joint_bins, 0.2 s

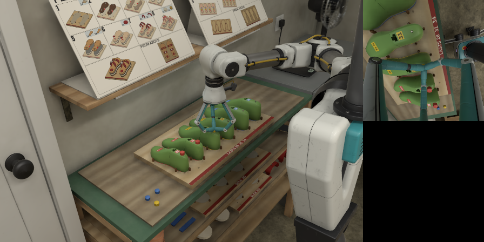R joints 78 57 -77 128 82 -95 -64, 488 -213 82, 0 0 -100, -69 73 0, 0, tips 0 -4 166, 6 4 167, -5 4 167. Torso joints 319. Base. Camera -148 606 785, 59 -61 -53, -74 -67 -5

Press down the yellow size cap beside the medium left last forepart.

127 128 128 128 127 129 128 0 128 131 126 125 126 126 131 126 126 128 128 128 128
